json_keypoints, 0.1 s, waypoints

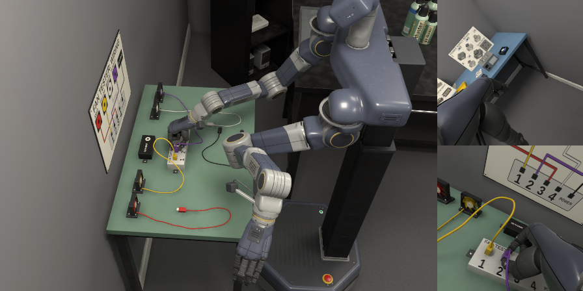R 599 1 55, 10 24 -97, 99 -5 9, 2, tips 16 35 124, 16 59 126, 7 45 63, -10 43 56, -22 42 51. L 327 557 255, 0 -1 -100, -37 -93 1, 96, tips 15 12 123, 21 -106 124, 4 -106 125, -13 -107 122, -28 -104 102. Base. Camera 367 1136 1358, 4 -66 -75, -100 -7 0
{"right": {"points": [586.8, -26.8, 171.0, 587.8, 2.0, 54.0, 610.0, 0.9, 56.1], "thumb": [15.7, 34.8, 124.0], "index": [15.6, 59.3, 126.3], "middle": [6.6, 44.8, 62.6], "ring": [-10.2, 42.9, 56.1], "little": [-21.9, 42.2, 51.1]}, "left": {"points": [328.0, 557.7, 375.3, 306.1, 503.1, 255.7, 348.9, 610.9, 254.8], "thumb": [15.1, 12.0, 123.1], "index": [21.1, -105.7, 124.2], "middle": [4.0, -106.2, 125.3], "ring": [-12.5, -106.9, 121.5], "little": [-28.1, -104.4, 102.2]}, "base": [0.0, 0.0, 0.000]}

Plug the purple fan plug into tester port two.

{"right": {"points": [586.9, -26.5, 169.7, 588.6, 2.0, 52.7, 608.5, 1.0, 54.5], "thumb": [17.3, 52.8, 117.2], "index": [19.9, 37.5, 117.3], "middle": [6.6, 44.8, 63.6], "ring": [-9.8, 43.2, 56.0], "little": [-21.5, 41.3, 51.8]}, "left": {"points": [326.9, 557.3, 375.8, 305.0, 503.0, 256.0, 347.9, 610.8, 255.5]}, "base": [0.9, -0.1, -0.001]}
